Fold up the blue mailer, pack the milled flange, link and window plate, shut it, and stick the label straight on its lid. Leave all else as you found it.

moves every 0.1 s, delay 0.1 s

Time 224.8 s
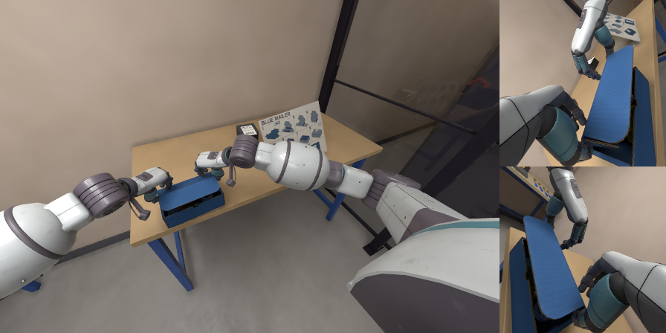C542 R459629383484593533408474528035t521529653i530585655m505585655e602602337 L417631361480593531465523409035t521469653i529413655m506415654e348586229 E475542

L500504500i501505500
R499502501499500500500t502504500 L500505500499500500500
Rt501505499 Lt501497500
Rt501506499 Li501504499
R499497503499500499500 L499501500498500500500i501505499
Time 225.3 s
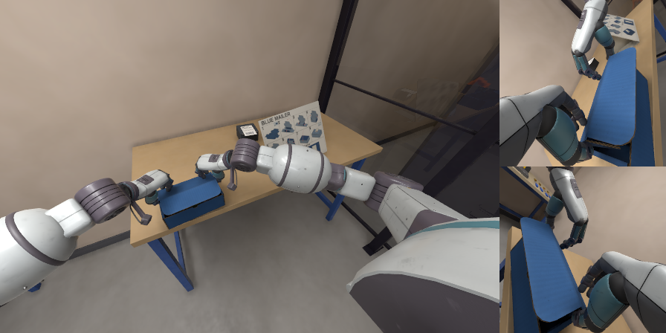C542 R459630382483593534408473527035t521529654i530585655m505585655e604602336 L417632360480592533465524409035t522470654i530414655m506415654e348588228 E475542

R499485511494498497500 L495486503494498496500t500496499
R500470519490496495500t501506499 L490470506490496492500i500506498e494474514
R501459521490496495500 L481463512490496492500
R502458519492498496500t500498500i500501500m500501500 L476471516491499494500t500500499i500501499m500499500
R500460514494501497500t499492501i500505500m500505500 L478487520492506495500t500506500i500494501m500496500
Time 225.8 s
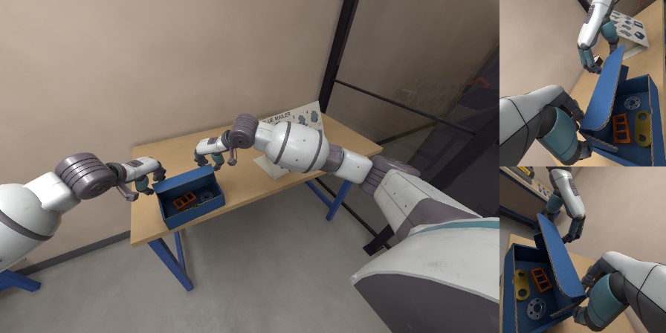C542 R460617389487597522405482526029t522535653i530585655m505585655e600593343 L411620363487597521471516406029t522466653i530419653m506415654e346580232 E475542

R496463509495504498500t499488501i500508500m500508500 L484501522492513495500t500510500i500489501m500492500
R487475498494511497500t499490500i500508500m501508500 L489515523491518495500t500512501i500486501m500490500
R480486490493517495500 L492521525490520495500t500512500i500487500m500489500
R475492484492520495500m500502500 L493523525490521494500t500512500i500488500m500489500
R474493483492521495500 L493523525490521494500t500512500i500489500m500489500
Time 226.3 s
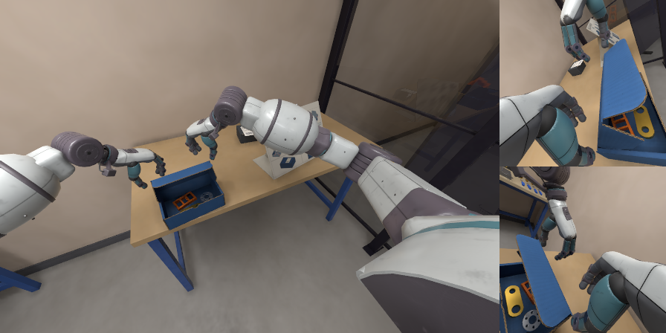C542 R453603387497599510412493548051t521522653i530594655m506594655e585587352 L405626376501600504443504418062t522482653i530401655m506400655e350575247 E475542

R475494482492521495500 L494523524490521494500t500512500i500489500m500489500
R475494482492521495500e456496511 L496523523491521495500t500511500i500489500m500489500
R476493482492520495500 L500524521492519495500t500509500i500492500m500492500
R476493482492520495500 L505526519493516496500
R475494482491520495500 L515529514495509499500
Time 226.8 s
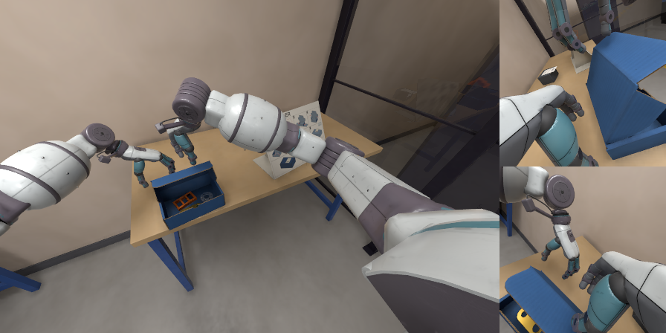C542 R440599377506600493437509577051t521522653i530594655m506594655e561586357 L404639387510598486418501443092t521498653i530386655m506386655e367581272 E475542

R477495483492519495500 L522531508498503501500
R485496488496512497500 L524530501e510512504
L522526497e505511499
L515514498
R502500501500500500500 L507506499
